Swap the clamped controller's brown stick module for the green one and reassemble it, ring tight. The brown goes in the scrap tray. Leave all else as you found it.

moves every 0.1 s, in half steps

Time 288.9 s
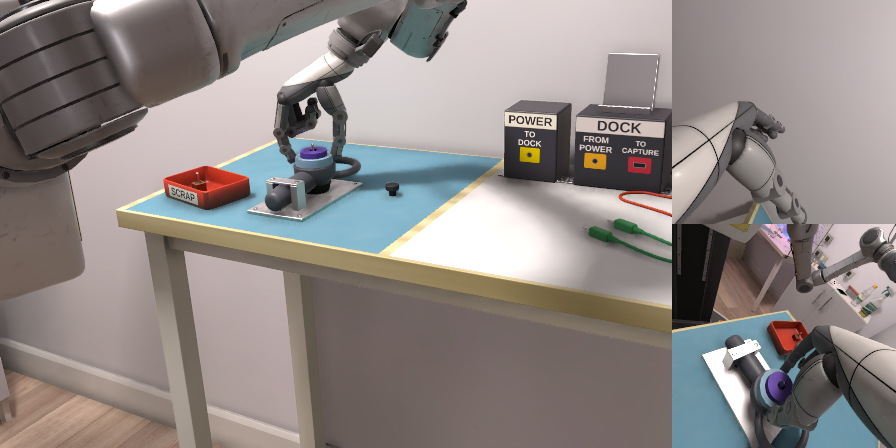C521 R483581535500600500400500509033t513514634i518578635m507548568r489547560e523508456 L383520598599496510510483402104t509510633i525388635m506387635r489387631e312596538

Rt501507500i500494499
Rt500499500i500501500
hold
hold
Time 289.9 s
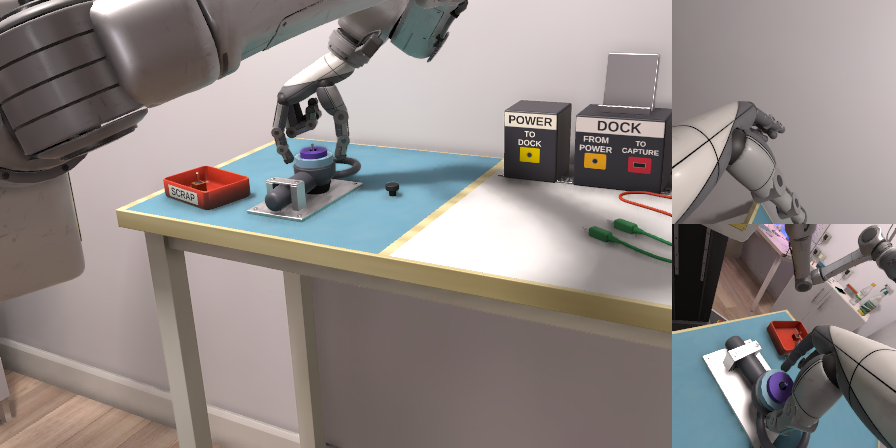C521 R484581535500600500401500511041t512509634i518584635m507548569r489546561e523507455 L383520598599496510510483402104t509510633i525388635m506387635r489387631e312596538

Ri499502500m500500506r500499506
Ri499501500m500500506r500499506
R499496498t500499500i499498500m500500506r500498506
R499482498i499495500
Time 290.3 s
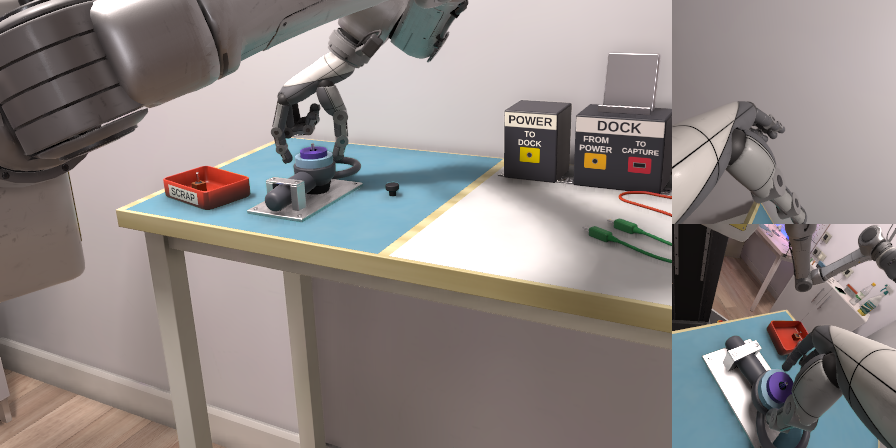C521 R484581535500600500401500511039t512512634i517586635m507547578r489544569e523507455 L383520598599496510510483402104t509510633i525388635m506387635r489387631e312596538

R499468498500494500500e491480505
R499454496500470500500t500504500
R499448496500444500500t501515499i501488498m500500498r500500498
R505452496500424500500t500502500i500499500m500500501r500500501
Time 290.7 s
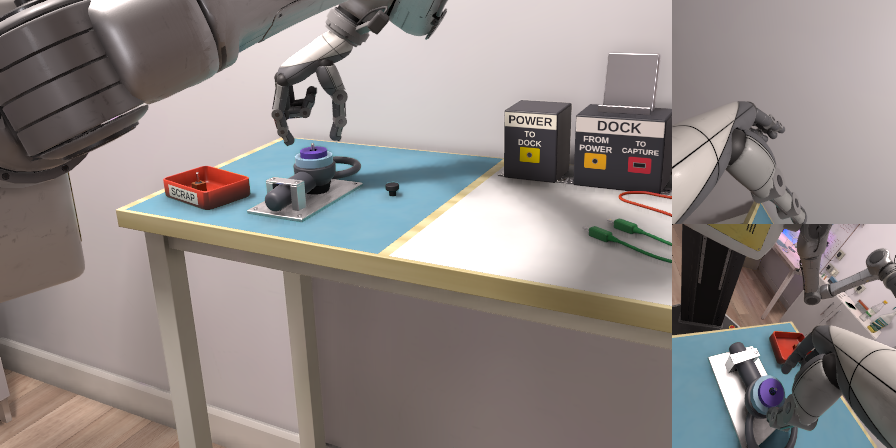C521 R484573535500600500400500490030t513517634i517578635m507547579r489544571e519504459 L383520598599496510510483402104t509510633i525388635m506387635r489387631e312596538

R509462493499412498500t500501500m500500501r500500501
R512476490499408498500t500501501
R516486489499408498500t501510499i501492499m500500499r500500499
R519494486498408499500t501520496i502480495m500500496r500500497
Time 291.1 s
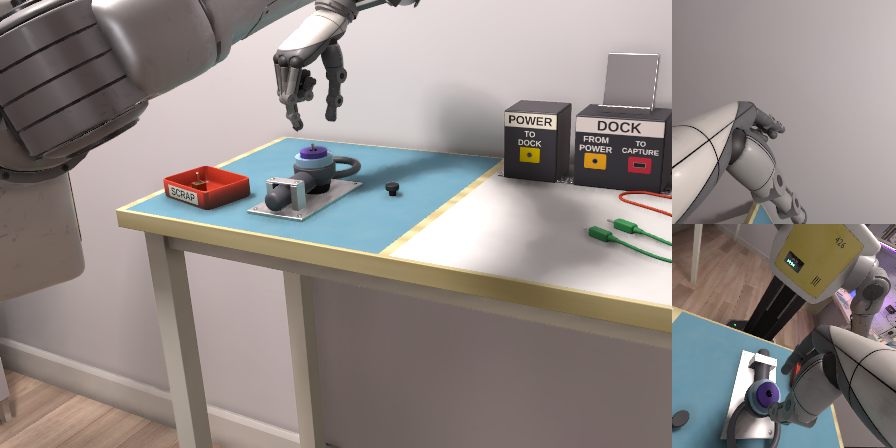C521 R486567534500600501421500439028t513519634i516580635m507547580r489544571e510504470 L383520599599496510510483402104t509510633i525388635m506387635r489387631e312596538

R523498485498408499500t500501500i500501500m499500500r499500500
R523500485498408499500t499493501i499511502m500500502r500500501e454478529
R523498485499408498500t498490502m500500502e455456523
R523498485499410498500m500500501e454438513
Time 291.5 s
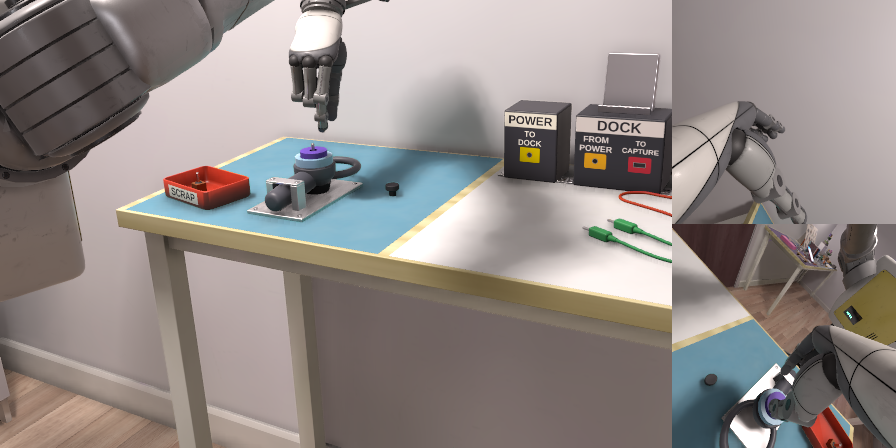C521 R491567532499600501474500403023t514523634i517579635m507547580r489544571e501499476 L383520598599496510510483402104t509510633i525388635m506387635r489387631e312596538

R525500485499410496500e461438503
R525498485499408498500e477446492
R527498484499408498500
R525498485499408498500
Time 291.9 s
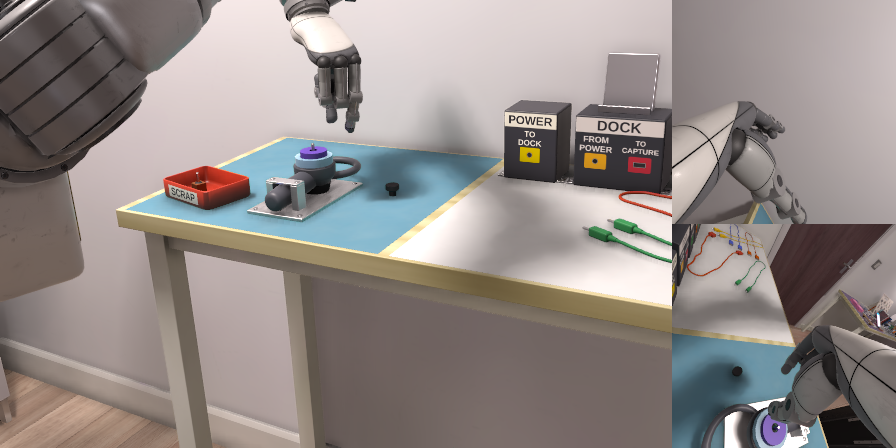C521 R496567529499600500546500411027t514521634i517581636m507547580r489544571e497487474 L383520598599496510510483402104t509510633i525388635m506387635r489387631e312596538

R525498485501410498500
R523498485500410500500
R525500485500410500500
R525502487500410500500
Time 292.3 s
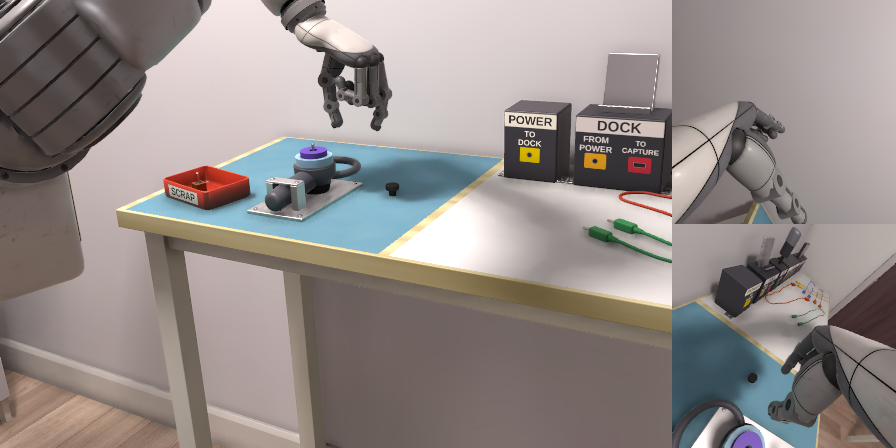C521 R502568526499600500591500458027t514521634i517581636m507547580r489544571e501478464 L383520598599496510509483402104t509510633i525388635m506387635r489387631e312596538

R525506487506414498500
R526516482521424500500
R529528477538440504500
R532544472561458510500
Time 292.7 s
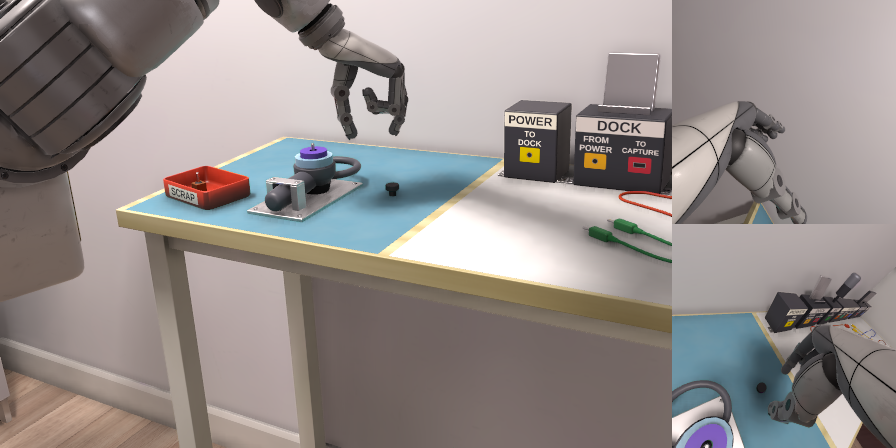C521 R507571524497599512599501512027t514521634i517581636m507547580r489544571e513475447 L383520598599496510509483402104t509510633i525388635m506387635r489387631e312596538

R533558470577472516500e599564377
R531566471583476521500e607610370
R530566473581480521500e600648368
R523552479566484519500e572642386
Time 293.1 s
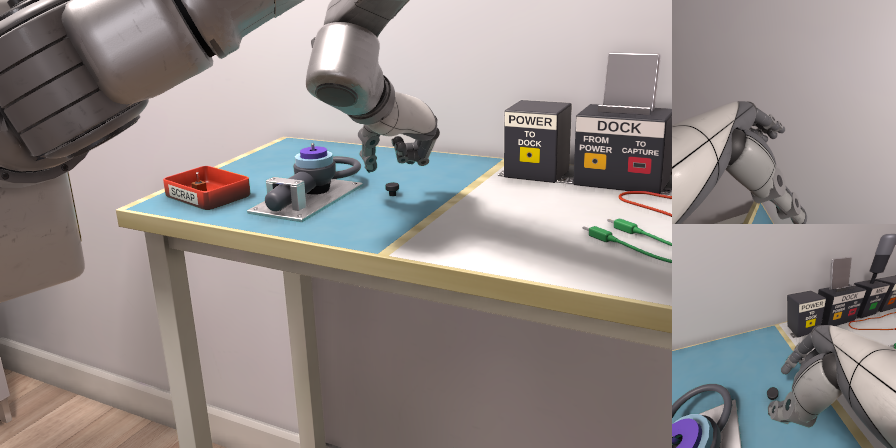C521 R513583521479578559594501533027t514521634i517581636m507547580r489544571e533494422 L383520598599496510509483402104t509510633i525388635m506387635r489387631e312596538

R516536483547490514500e544622413
R508518492525496508500e523576448
Re508536483
hold
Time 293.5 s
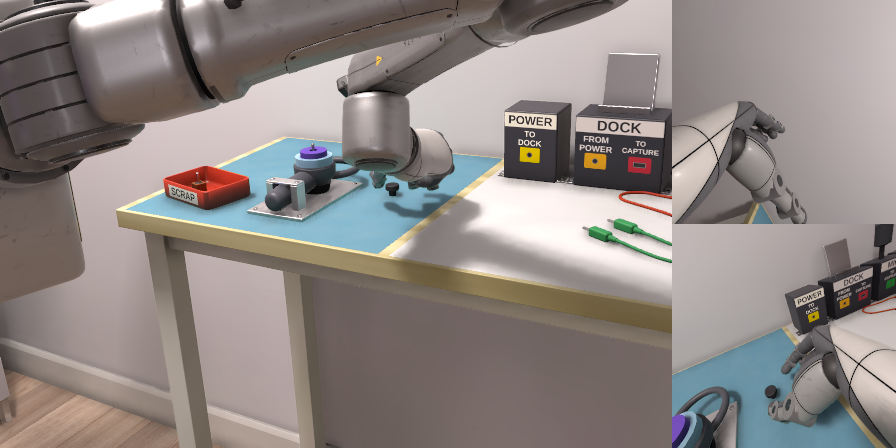C521 R515587520471562573592499538027t514521634i517581636m507547580r489544571e539510410 L383520598599496510510483402104t509510633i525388635m506387635r489387631e312596538

R501500498
R501500498t501503500i500498500
R501504502502502499500t501507500i500495500
R498510509502504501500i500495500
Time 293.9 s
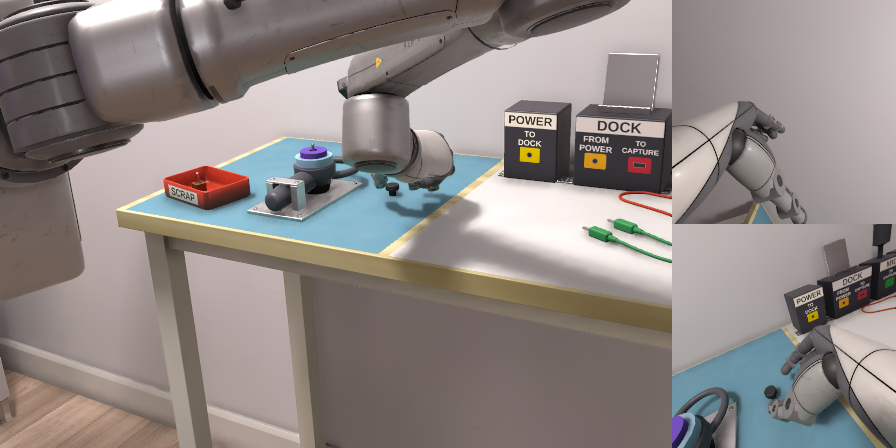C521 R515588520471562573593499537023t514524634i517579636m507547580r489544571e539511410 L383520598599496510510483402104t509510633i525388635m506387635r489387631e312596538

R497516518501504502500t501505500i500495500e503528518
R496518522t501504500i500495500e502532522
R495518518501502502500t501504500i500495500e502532520
R496514514t501504500i500494500e502526514
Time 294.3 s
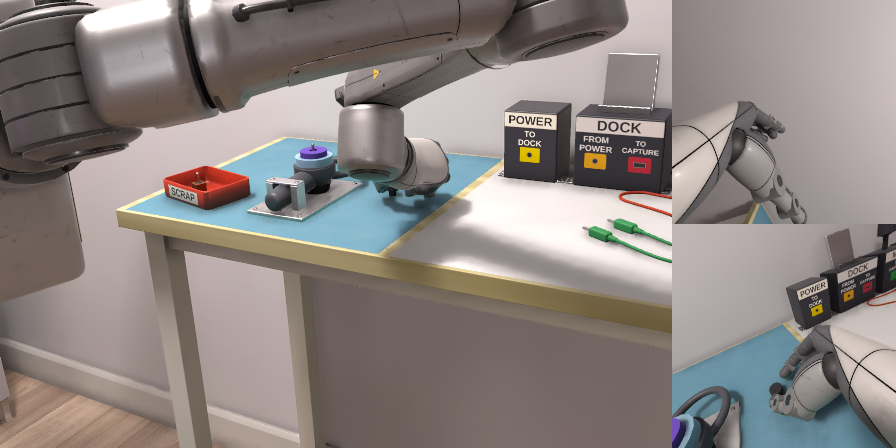C521 R514591525472561574594500535014t515530634i517572636m507547580r489544571e539517414 L383520599599496510510483402104t509510633i525388635m506387635r489387631e312596538

R496510509t501504500i500494500e501524510
R496504507t501504500i500494500e500516508
R499500502t501504500i500494500e501508502
Rt500501499i500497499
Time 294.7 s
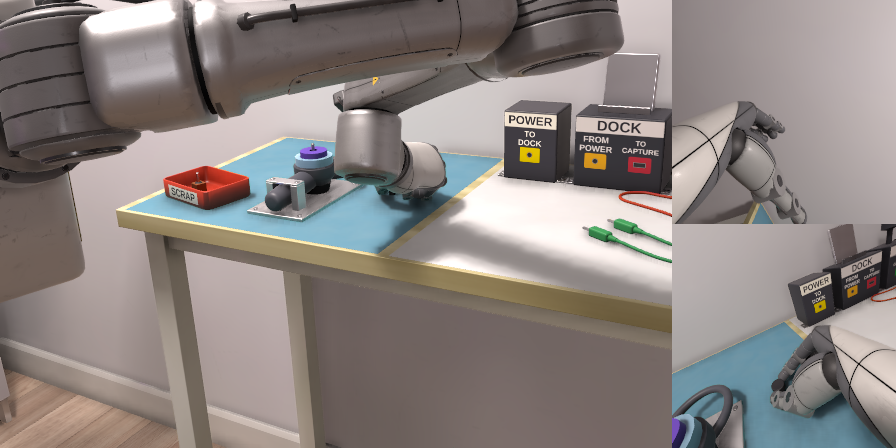C521 R513593527472561574594500535007t516534635i517566636m507547580r489544571e540520415 L383520598599496510510483402104t509510633i525388635m506387635r489387631e312596538

Rt500506498i501493497m500500499r500500499
Rt501513496i502488495m500500496r500500497
Rt501517495i502486495
Rt501516495m500500497r500500497
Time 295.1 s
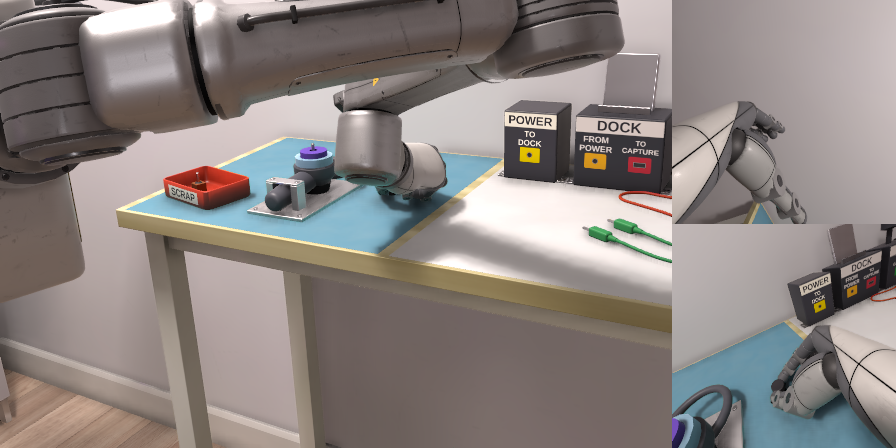C521 R514593527472561574594500535006t516534634i517564635m507548577r489544569e540520415 L383520598599496510510483402104t509510633i525388635m506387635r489387631e312596538

Rt501516495m500500497r500500497
Rt501515495m500500497r500500497
Rt501515495m500500497r500500497
R499488498t501515495m500500497r500501497
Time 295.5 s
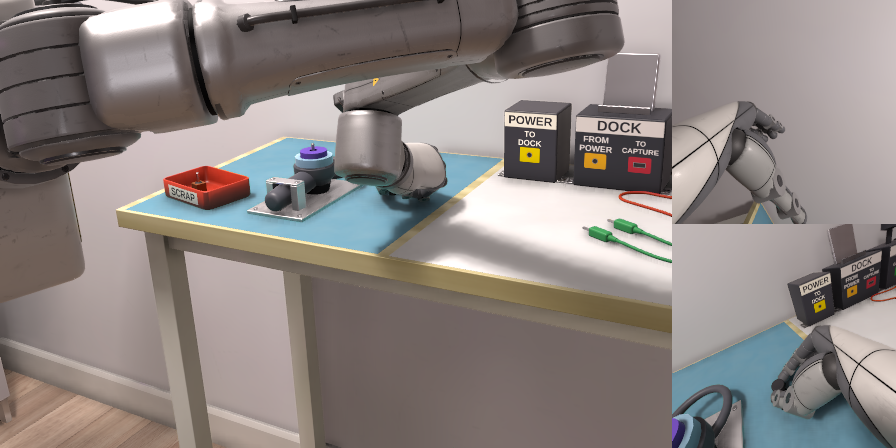C521 R513593527472561574594500535005t516535634i517565635m507548574r489544565e540520415 L383520598599496510510483402104t509510633i525388635m506387635r489387631e312596538

R499476498t501515496m500500497r500501497
R499450498t501514496m500500497
R498428499t501515495m500500497r500501498
R491416498t501515495m500500497e490432494
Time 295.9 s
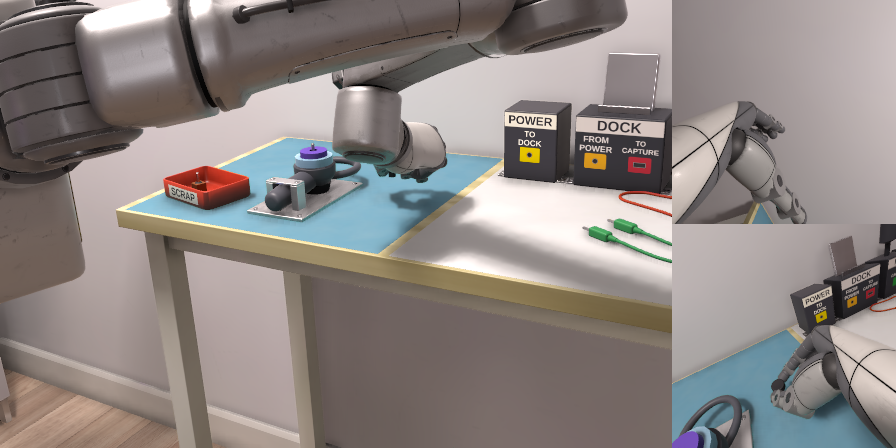C521 R513584527472561574594500535005t516535634i517565635m507548570r489545562e539513413 L383520598599496510510483402104t509510633i525388635m506387635r489387631e312596538

R484420500t501515495m500501498r500501499e489434497
R466436505t501514495r500501499e487450514
R447458511t501514495
R426478517t501515496
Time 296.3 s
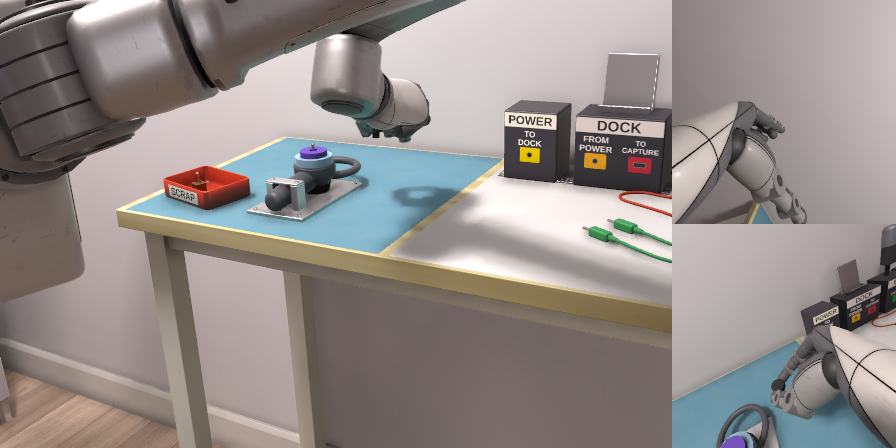C521 R507571528472561574594500535006t516535633i517565635m507549568r489546560e537503416 L383520598599496510510483402104t509510633i525388635m506387635r489387631e312596538

R414494518t501515496
R412500518t500515496
R423504515t500515495e483510573
R446510509t500515495
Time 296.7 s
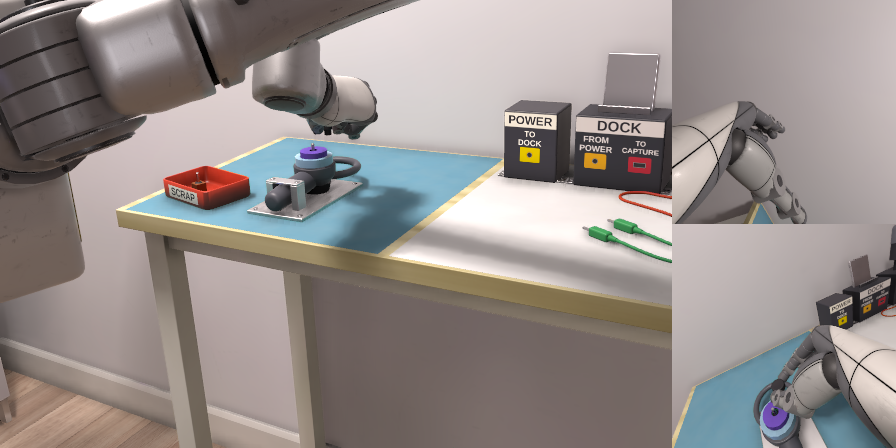C521 R490570532472561574594500535006t516535634i517565635m507549568r489546560e534505431 L383520599599496510510483402104t509510633i525388635m506387635r489387631e312596538

R471514502t500515495
R489510499t500515495
Rt500515495
Rt500515495
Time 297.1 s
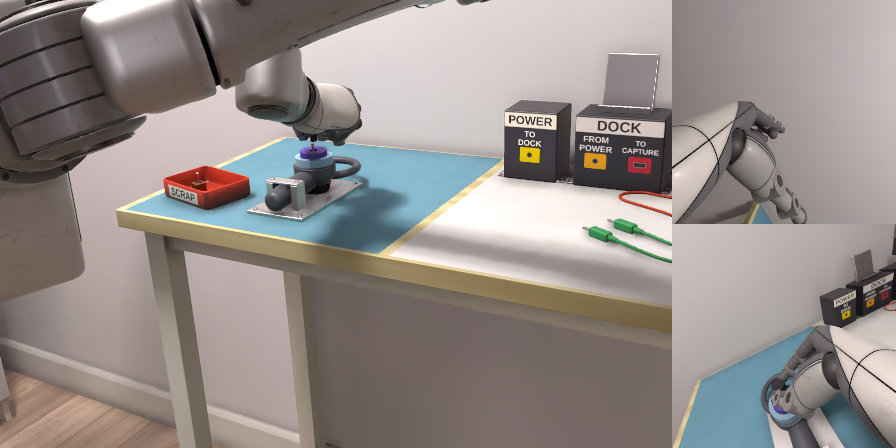C521 R486572533472561574594500535006t516535634i517565635m507549568r489546560e533507435 L383520598599496510510483402104t509510633i525388635m506387635r489387631e312596538

Rt500514495
Rt500514495
R499500496t500515495
R499502496499498498500t500515496
R499504496t500515496
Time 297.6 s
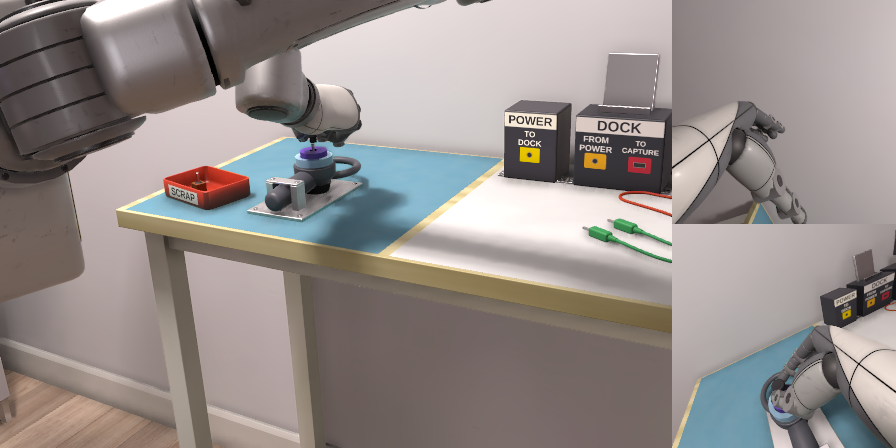C521 R486573533472561574593500536006t516535634i517565635m507549568r489546560e533507435 L383520598599496510510483402104t509510633i525388635m506387635r489387631e312596538

R499504498t500515496
Rt500515495
R502502499t500515495
Rt500515495
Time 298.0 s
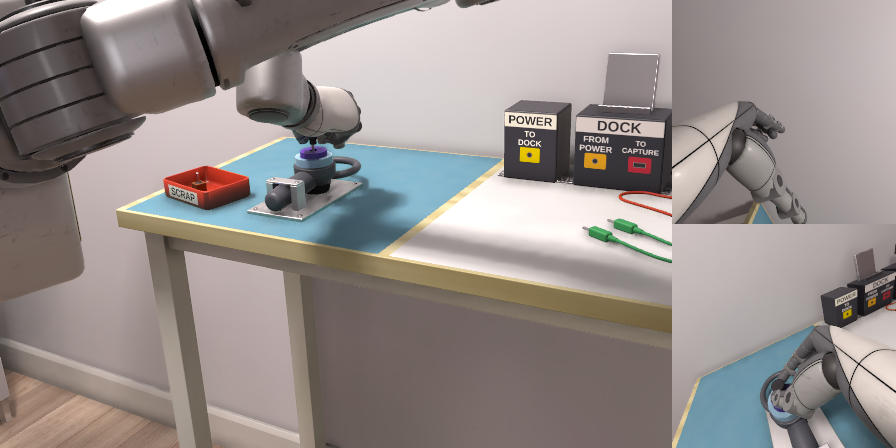C521 R486574533472561574593500536006t516535634i517564635m507549568r489546560e533507435 L383520598599496510510483402104t509510633i525388635m506387635r489387631e312596538

R499500498t500514495
R498500499t500515495
R497502497t500515495
Rt500515496
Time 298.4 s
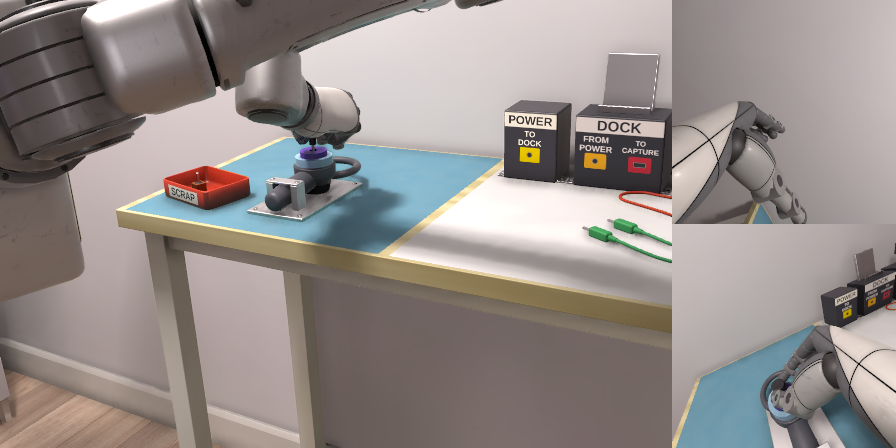C521 R485574533472561574593500536006t516535634i517565635m507549568r489546560e533508435 L383520598599496510510483402104t509510633i525388635m506387635r489387631e312596538

R498500494t500515496
R501500496t500515495
R503502497t500515495
R501502498t500515495
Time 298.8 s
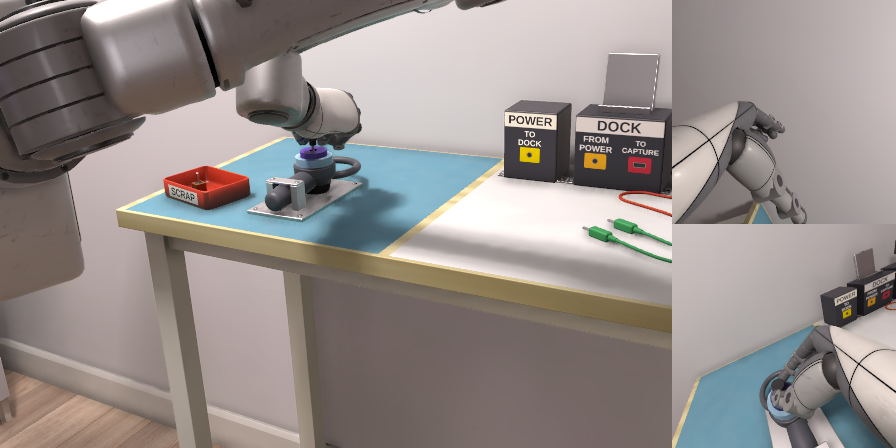C521 R486574532472561574593500536006t516535634i517565635m507549568r489546560e533508435 L383520598599496510510483402104t509510633i525388635m506387635r489387631e312596538

R499504498t500514495
Rt500515495
Rt500515495
Rt500514496
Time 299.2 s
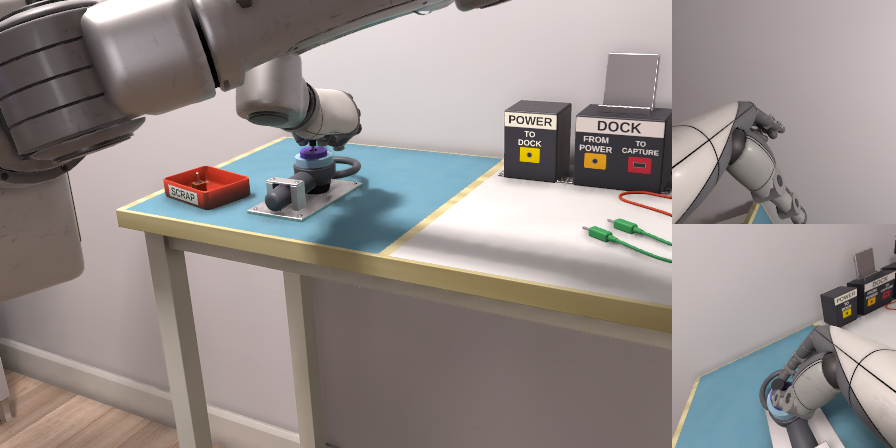C521 R485574532472561574593500536006t516535633i517565635m507549568r489546560e533508435 L383520598599496510510483402104t509510633i525388635m506387635r489387631e312596538

Rt500515496
Rt500518494i503483494
R499504498t501526490i504476490
R499508498t502527490i505475489
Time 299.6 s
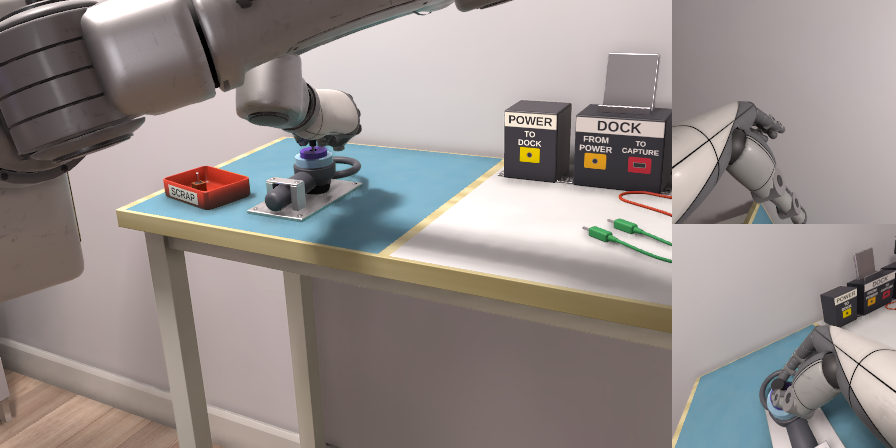C521 R485575532472561574593500536005t516535633i517564635m507549568r489546560e533508435 L383520598599496510510483402104t509510633i525388635m506387635r489387631e312596538

R499510498t501527490i505474489
R500512500t501526490
R500514500t501526489
R502514499t501526489
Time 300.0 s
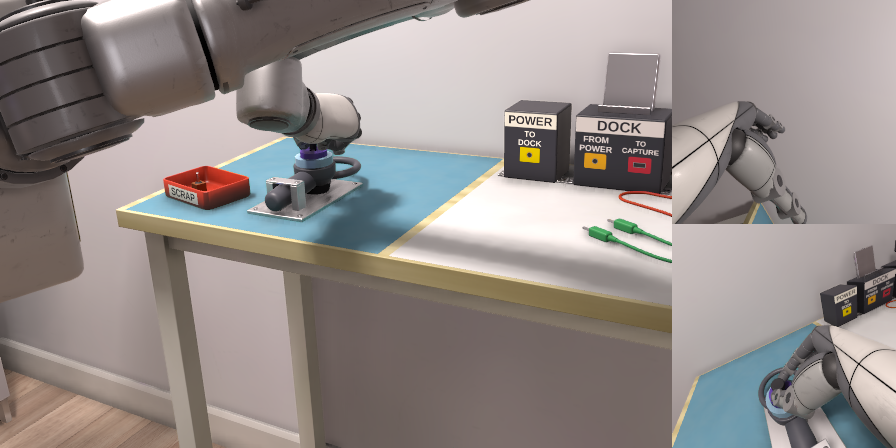C521 R485576533472561574593500536005t516535633i517564635m507549568r489546560e533510435 L383520598599496510510483402104t509510633i525388635m506387635r489387631e312596538

Rt501526490
Rt501526490
R499508498t501526490
Rt501527490
R501500498500500500500t501526490
Rt501526490
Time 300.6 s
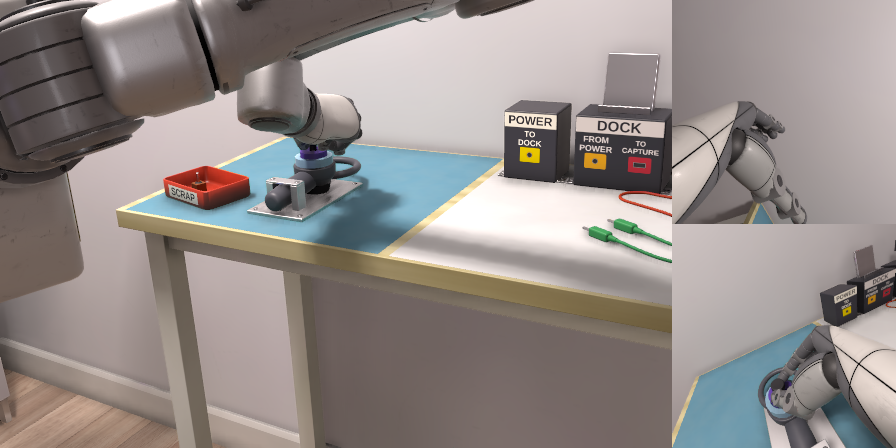C521 R486576532472561574593500536005t516535633i517564635m507549568r489546560e534510435 L383520598599496510510483402104t509510633i525388635m506387635r489387631e312596538

Rt501527490
R499500498t501527490
R499498498t501527489
Rt501527489
Rt501527490
Rt501527490
Rt501527490
Rt501527489
Rt501527489
Rt501527489
Rt501527489
R499502498t500515495i502485495
R499506498t500501500i500499500
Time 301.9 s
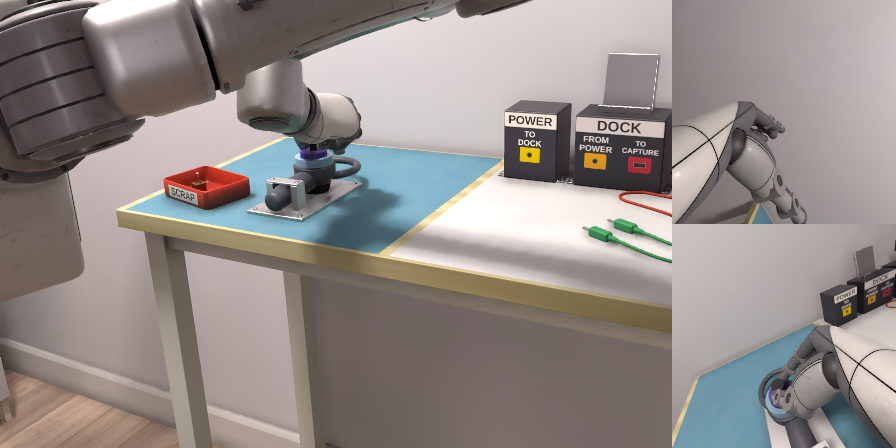C521 R486576532472561574593500536005t516535634i517564635m507549568r489546560e534510435 L383520598599496510510483402104t509510633i525388635m506387635r489387631e312596538

R500510500t500499500i500501500
R500508500498500501500
Rt500499500
Ri500500499
